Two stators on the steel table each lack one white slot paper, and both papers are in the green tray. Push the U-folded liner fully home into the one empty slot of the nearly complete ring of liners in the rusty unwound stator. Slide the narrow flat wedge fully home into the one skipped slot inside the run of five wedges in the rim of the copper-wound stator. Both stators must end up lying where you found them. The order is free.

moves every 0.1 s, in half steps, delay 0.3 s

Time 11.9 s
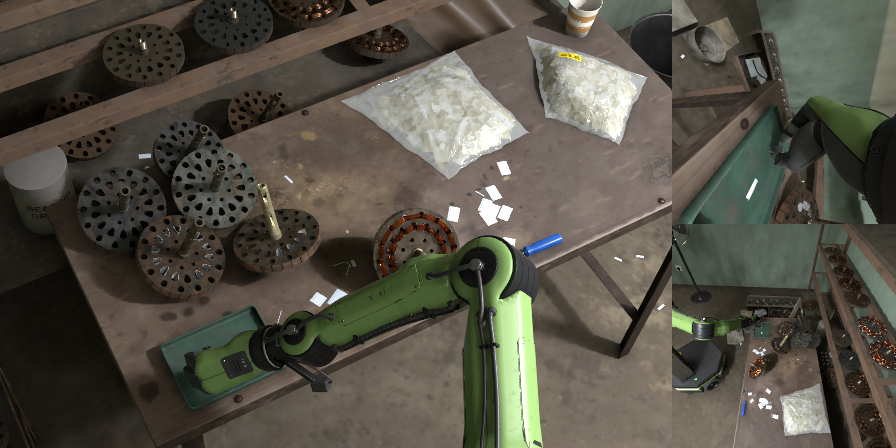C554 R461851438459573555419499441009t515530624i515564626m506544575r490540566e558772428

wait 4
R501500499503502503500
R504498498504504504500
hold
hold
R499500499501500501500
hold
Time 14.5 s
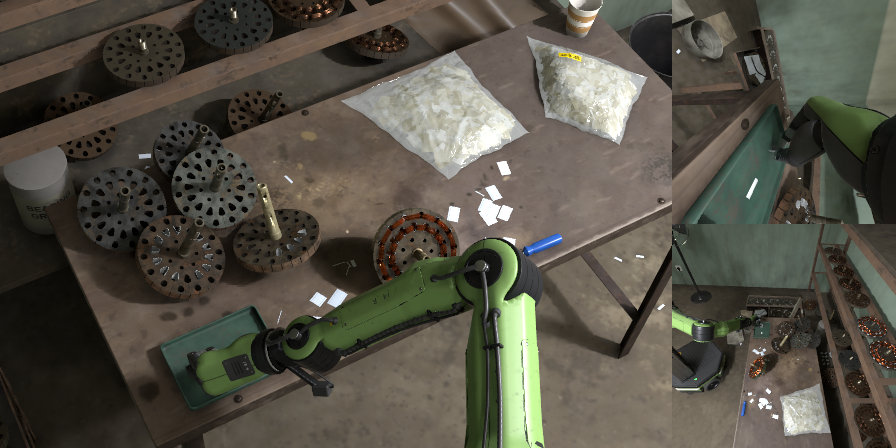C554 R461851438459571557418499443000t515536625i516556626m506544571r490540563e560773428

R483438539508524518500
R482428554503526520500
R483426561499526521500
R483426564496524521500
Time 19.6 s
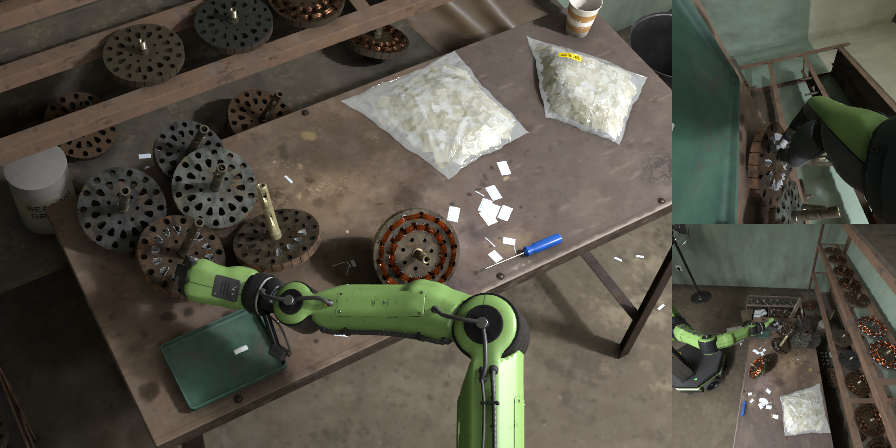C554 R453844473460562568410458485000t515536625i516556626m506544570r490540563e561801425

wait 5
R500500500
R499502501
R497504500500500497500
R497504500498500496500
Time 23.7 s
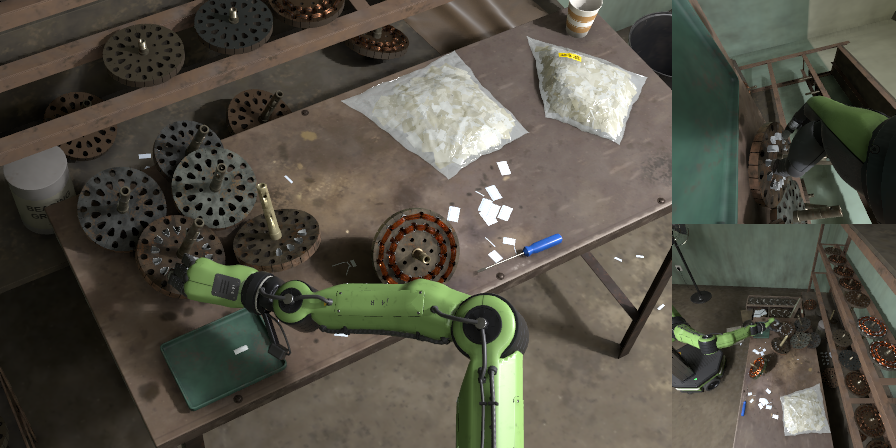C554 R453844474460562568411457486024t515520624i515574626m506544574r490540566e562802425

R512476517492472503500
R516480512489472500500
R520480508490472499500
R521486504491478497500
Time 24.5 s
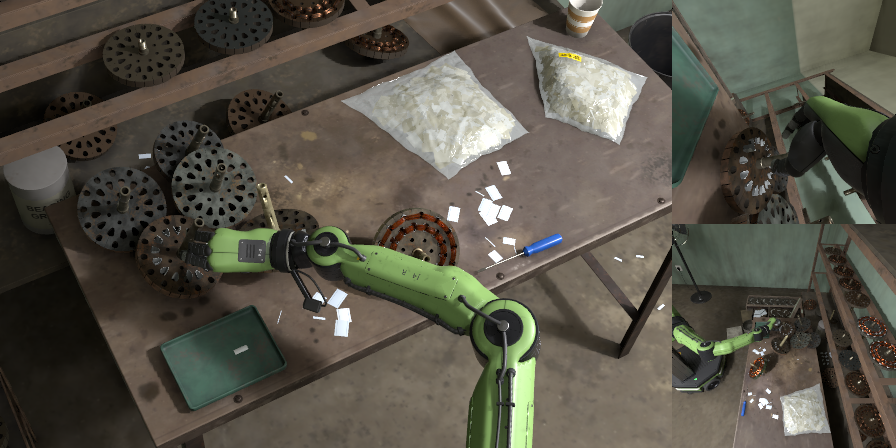C554 R458834477439563547421450465024t515520624i515574626m506544574r490540566e567807426

hold
hold
hold
R500504500e500504500
R500518500e500518500
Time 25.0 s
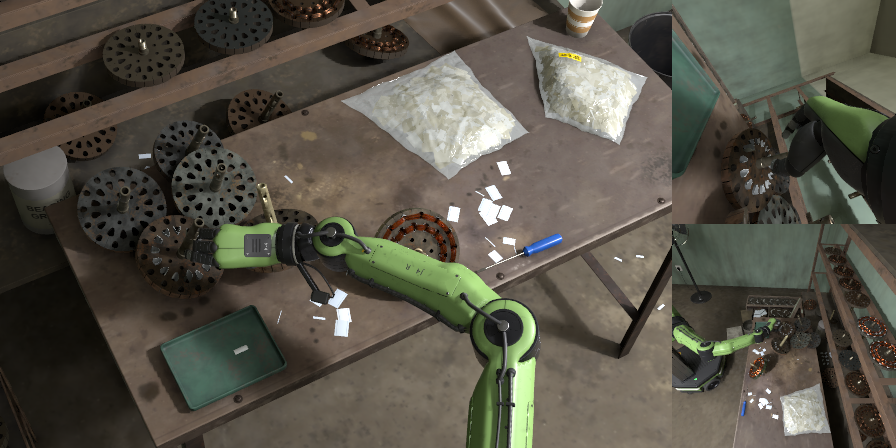C554 R459834477438565544422450463024t515520624i515574626m506544574r490540566e567807426

R500534500e500534500
R500548500e500544500
R499550499e501546501
R499546499e500544500
R500534500e499538499
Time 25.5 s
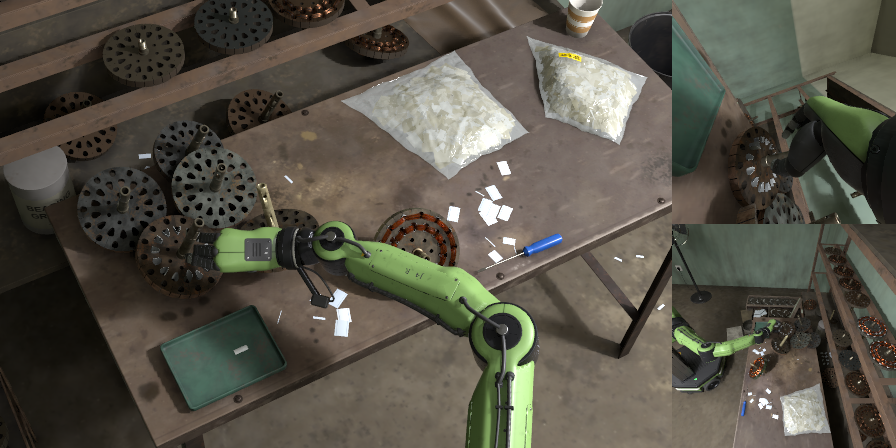C554 R459837477438565544422450463024t515520624i515574626m506544574r490540566e567811426

Re499520499
hold
hold
hold
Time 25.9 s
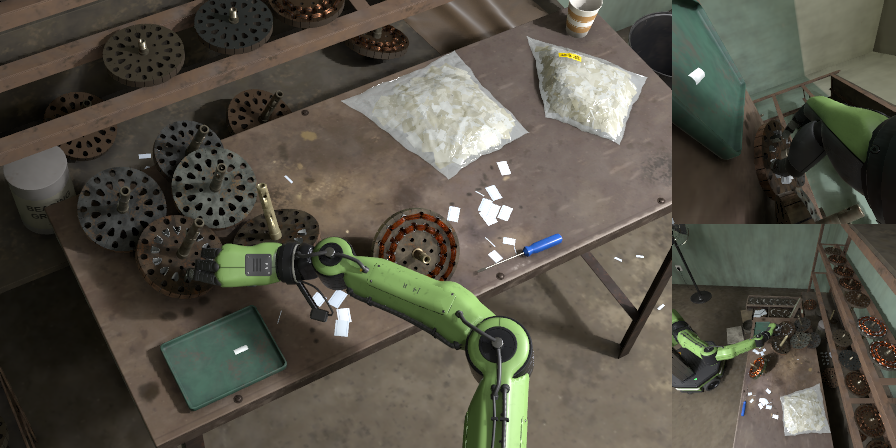C554 R459847477438565544422450463024t515520624i515574626m506544574r490540566e567820427

hold
hold
hold
hold
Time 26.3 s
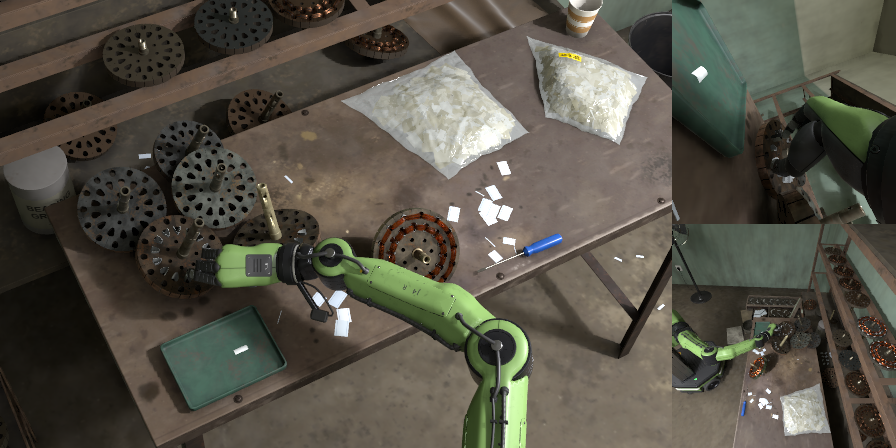C554 R459847477438565544422450463024t515520624i515574626m506544574r490540566e567821426

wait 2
R500504500
R499506499499502501500
R497508500499504504500
R497506500
R497508500500502500500
R497508500501502496500
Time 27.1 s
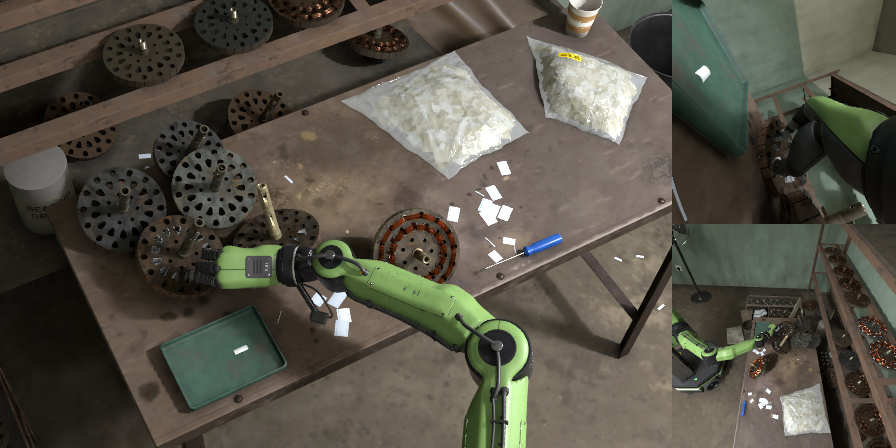C554 R459848477438565544422449464024t515520624i515574626m506544574r490540566e568821427

R497508500503500494500t502499501
R497508500503498491500t503499501
R497508500500498489500
R496508502498498490500
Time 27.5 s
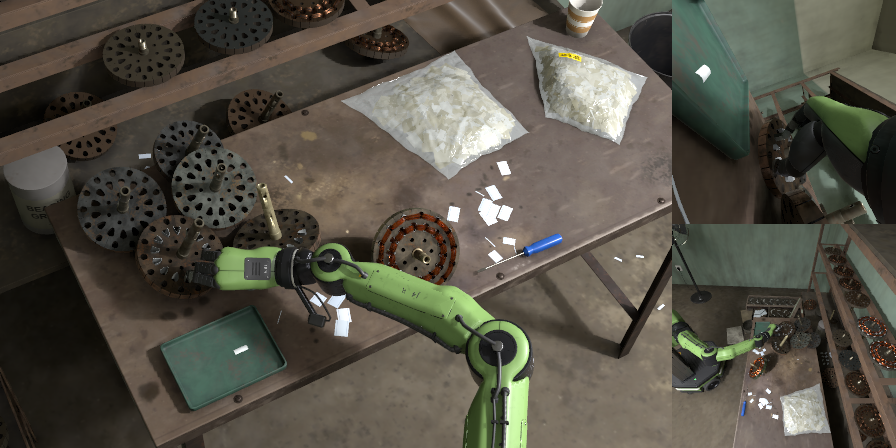C554 R459848477439564546421450465023t513521624i515574626m506544574r490540566e568822427

R499508501498498490500t503498500i499500499e484484496
R499510501498498490500t504498500
R499510501498498490500t504497501
R497510500498498490500
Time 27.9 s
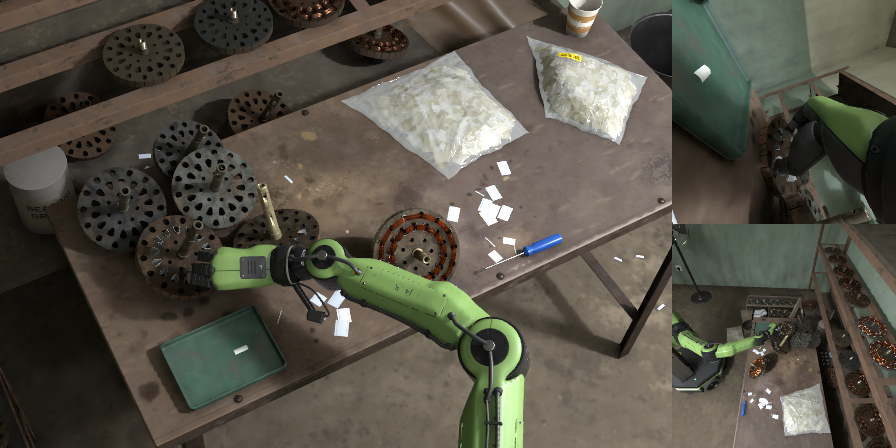C554 R459849477443568546418456463022t513521624i515574626m506544574r490540566e565818426

R496508502497498489500t504496501
R499510501497498489500t504495501i500500501
R499510501497498492500
R499510501497500494500
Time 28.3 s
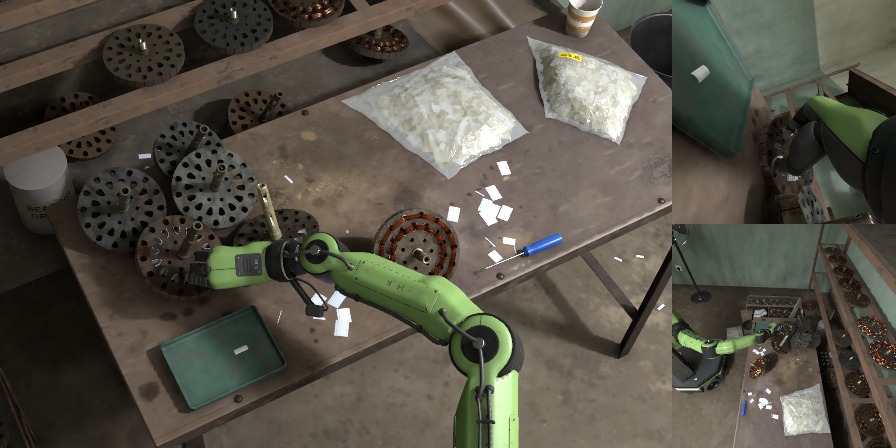C554 R458849477448573545415462463022t514522624i515573625m506544574r490540566e561813425

R499510501498500496500t504494501
R500510500i500501500
Rt504493501
R500510500497500500500
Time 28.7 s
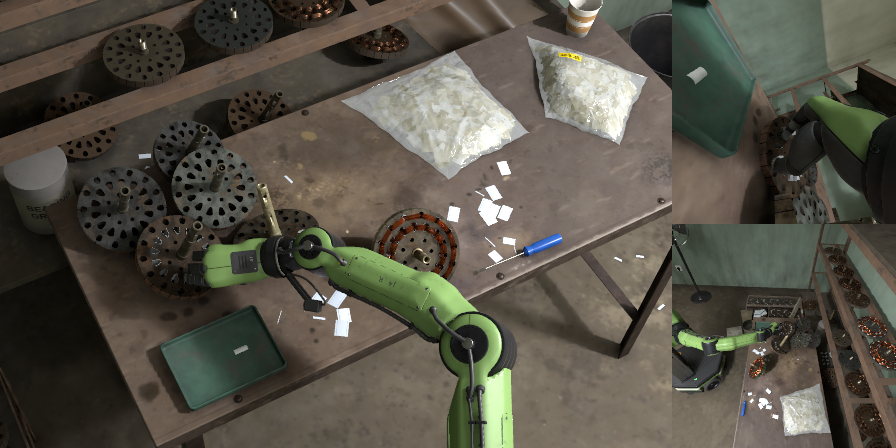C554 R458849477452576544413467463021t515522624i515573625m506544574r490540566e558810424

Rt504492500
Ri500502500
Rt505492501
hold
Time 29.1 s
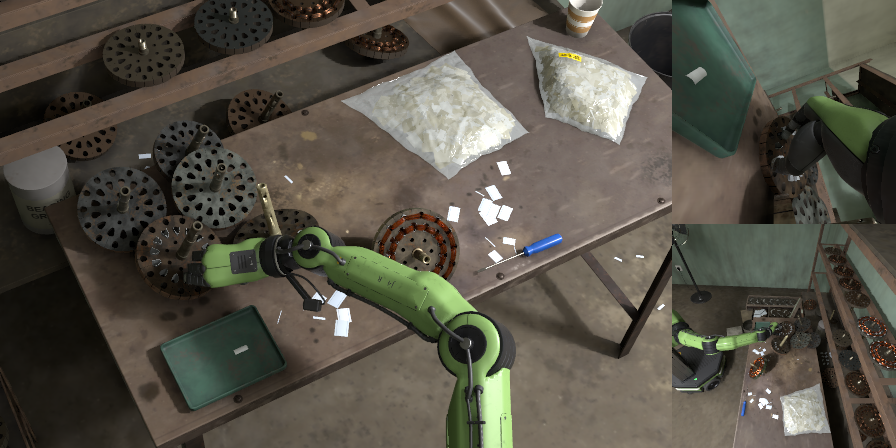C554 R458849477452576544413467463022t515522624i515573625m506544574r490540566e557809423

hold
hold
hold
R500510500497498497500
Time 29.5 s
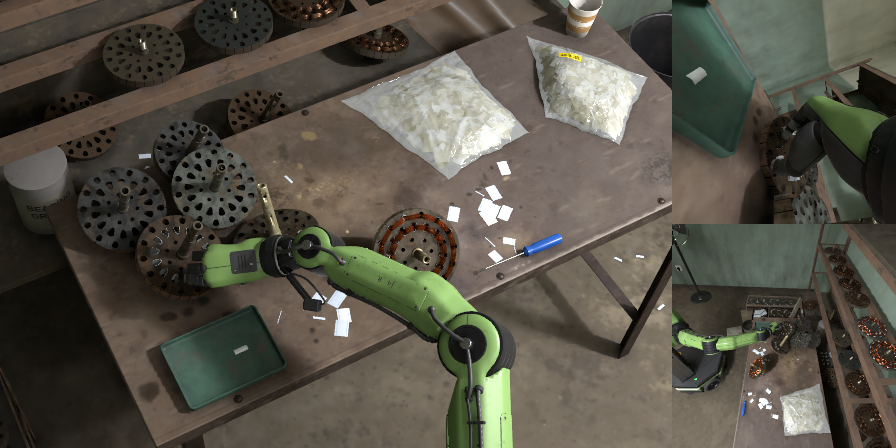C554 R458849477452576544413467463024t515520624i515573625m506544574r490540566e557809423

R500510500497498494500i500502501
R500510500498498493500
R500512500498498493500
R500512500498498496500
Rt504495501i500501500
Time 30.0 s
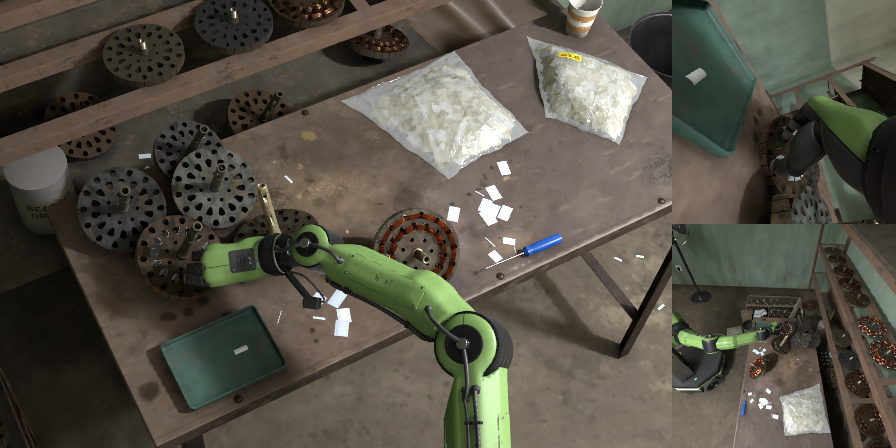C554 R458849477454578543413469462025t515519625i515574626m506544574r490540566e556808423

hold
hold
Rt504496500
hold
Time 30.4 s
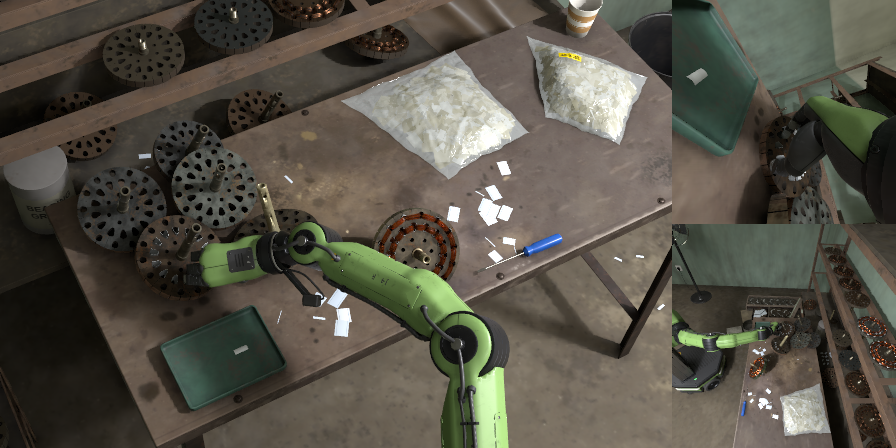C554 R458849477456579543412471461025t516519625i515574626m506544574r490540566e555807423

Rt503496500i500501499
hold
hold
Rt503497500i499500500
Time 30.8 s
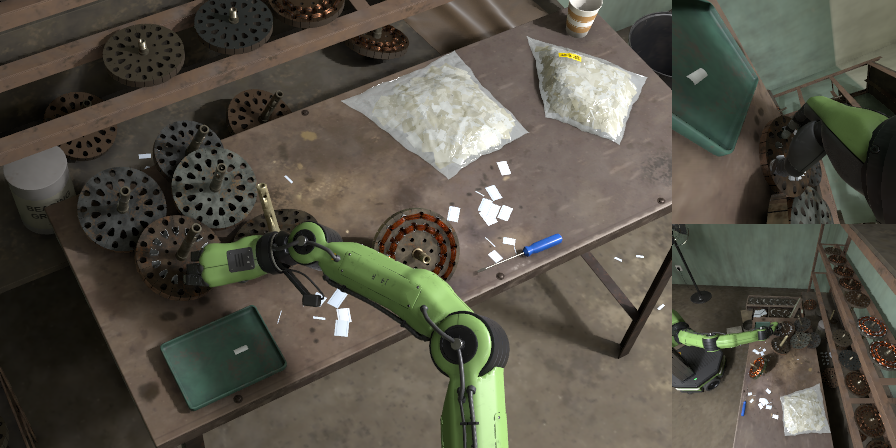C554 R458849477456579543412471461025t516519624i515574626m506544574r490540566e554807423

hold
hold
Rt503498501i500500501
hold
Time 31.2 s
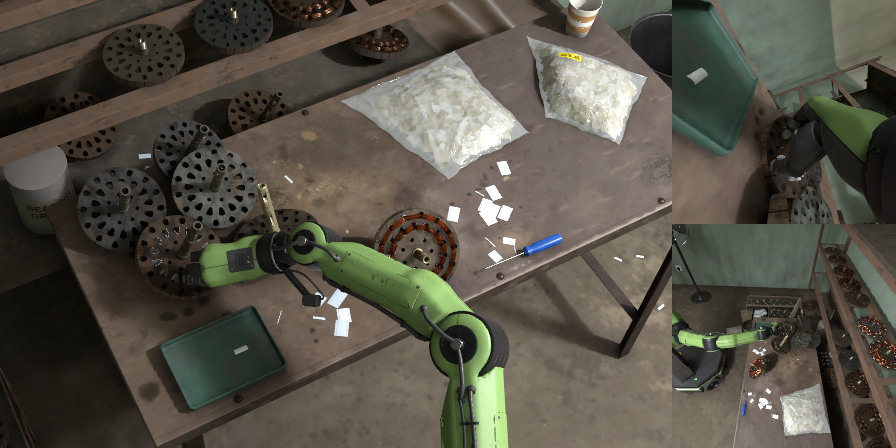C554 R458849477456579543412471461025t515519624i515574625m506544574r490540566e554807423

R500506500499500501500
R501504501500500506500t503498501
R504502498500498508500
R507500498500498511500t502499501
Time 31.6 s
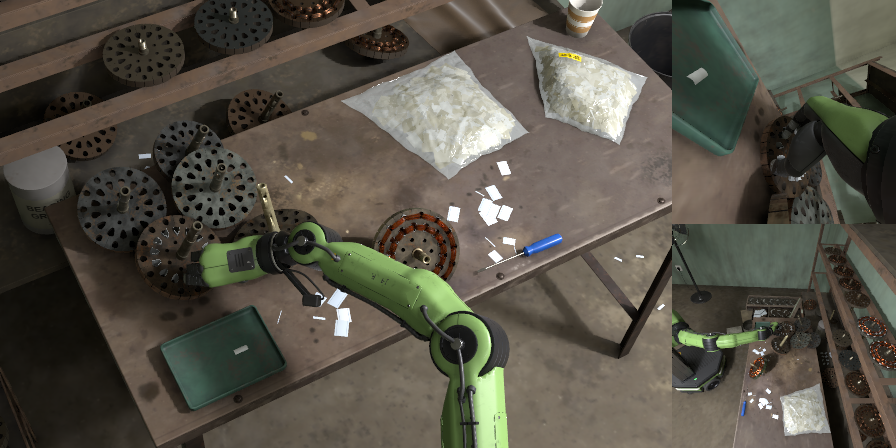C554 R458849477456579543412471461025t515519624i515574626m506544574r490540566e554807423

R508494494496498510500t502499500
R508484491489496506500e516506504
R507480487487494502500t500501500
R505484486487494496500t498502500
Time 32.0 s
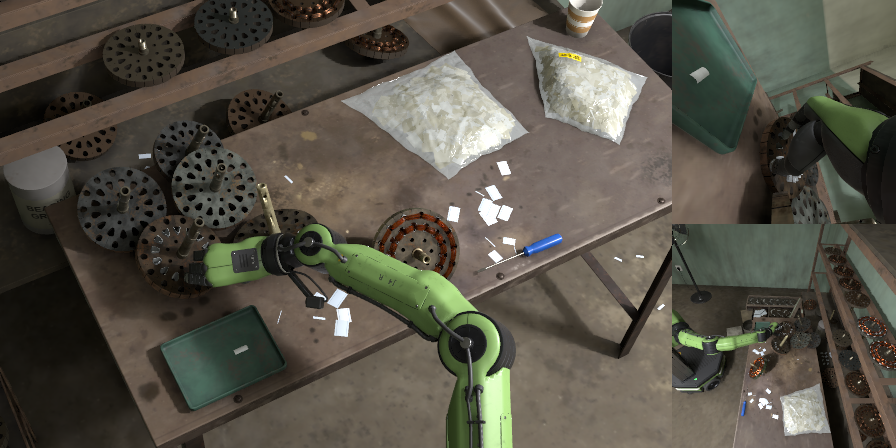C554 R459849477451576542414466461026t516518625i515574626m506544574r490540566e558809423

R502482486490496496500t498502499
R503490489491496497500
R501496493
R500498497
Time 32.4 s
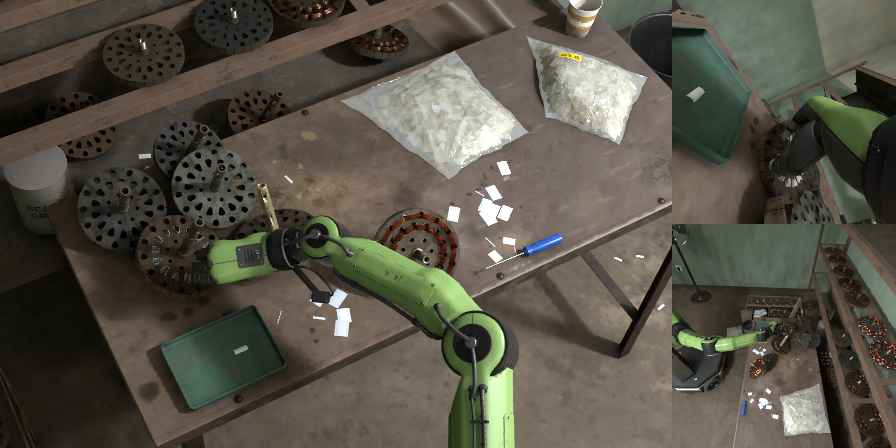C554 R460845474450579534416463461025t516519625i515574626m506544574r490540566e559809423

hold
hold
hold
hold
hold
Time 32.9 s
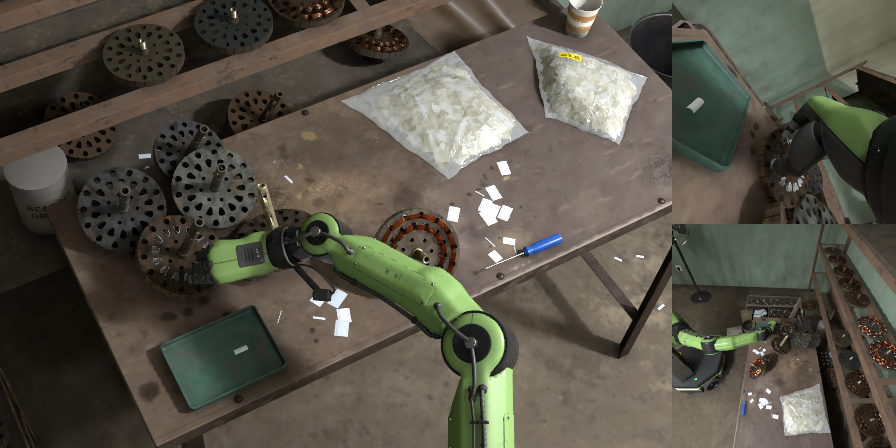C554 R460844473450581531416463461024t516520624i515574626m506544574r490540566e558808423

R500500500
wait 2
R500496500
R500490500e499490499
R500480500e499480499
R499470499e500470500
R499462499e500462500
R500454500e499456499
R500448500e497452497
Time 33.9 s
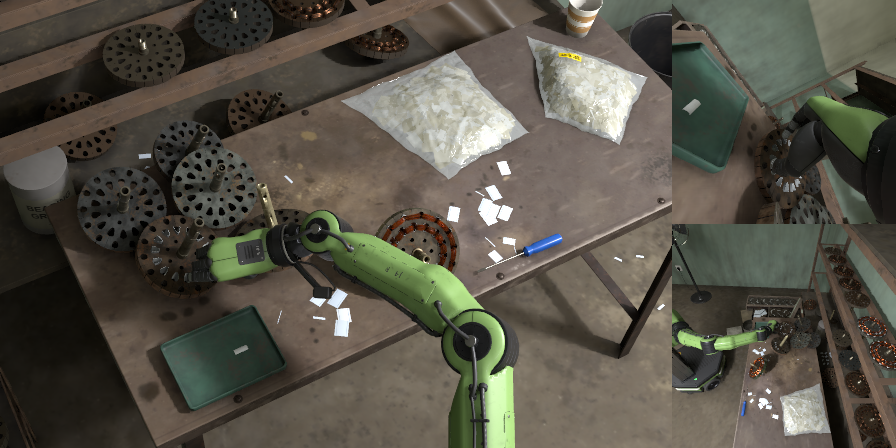C554 R460842473450581531416463461024t516520624i515574626m506544574r490540566e558806423

R500450500e499452499
R500452500e499452499
R500452500e500454500
R500454500e499454499
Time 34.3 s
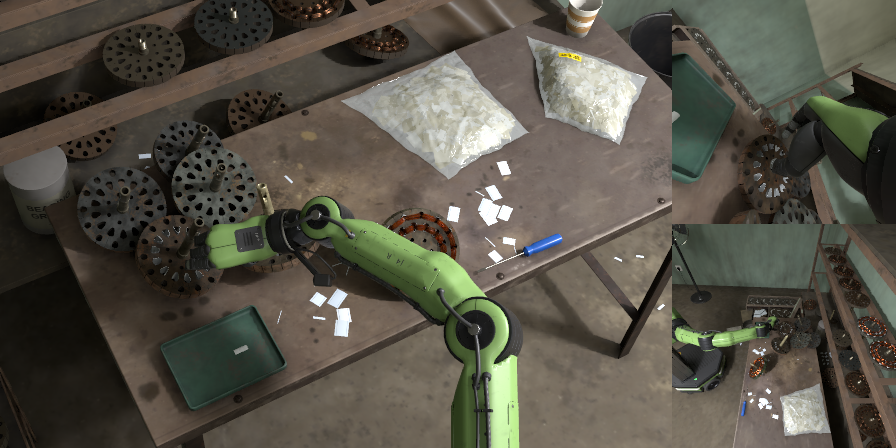C554 R460833473450581531416463461024t516520624i515574626m506544574r490540566e558797423

R500454500e499456499
R500458500e500458500
R500462500e500458500
R500458500e500456500
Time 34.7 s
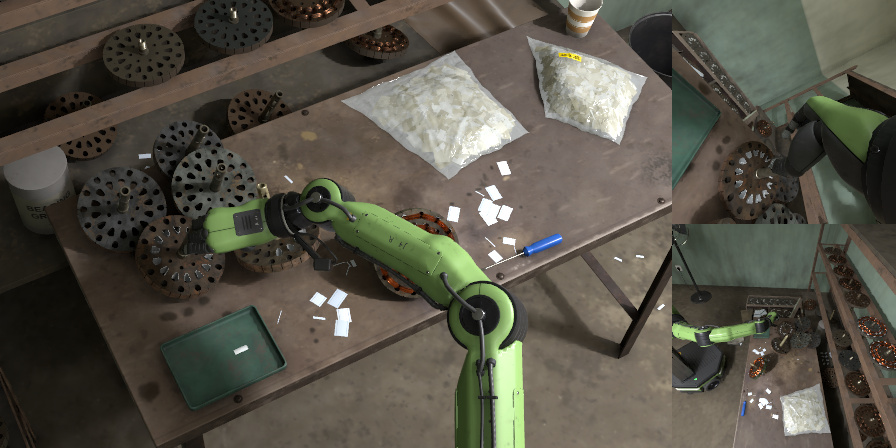C554 R460823473450581531416463461024t516520624i515574626m506544574r490540566e558787423

R499456499e499454499
R499452499e499454499
R500456500e499456499
R500456500e500456500
